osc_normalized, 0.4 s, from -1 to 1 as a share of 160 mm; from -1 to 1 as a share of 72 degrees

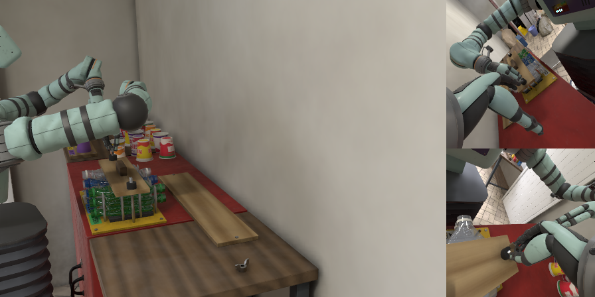R 429 15 147, 0 0 -100, -40 92 0, 11, tips 12 26 105, 17 50 106, 3 50 105. L 433 156 206, 0 0 -100, 11 99 0, 81, tips 13 10 103, 18 -89 104, 3 -89 106. Base. Camera -54 -1397 506, 52 82 -25, 84 -54 -2

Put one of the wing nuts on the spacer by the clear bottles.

[-0.001, 0.000, -0.020, 0.000, 0.000, 0.000, 1.00, 0.000, 0.000, 0.000, 0.000, 0.000, 0.000, 0.000, 0.000, 0.000, 0.000, 0.000, 0.000, 0.000, 0.000, 0.000, -1.00, 0.000, 0.000, 0.000, 0.000, 0.000, 0.000, 0.000, 0.000, 0.000, 0.000, 0.000, 0.000]
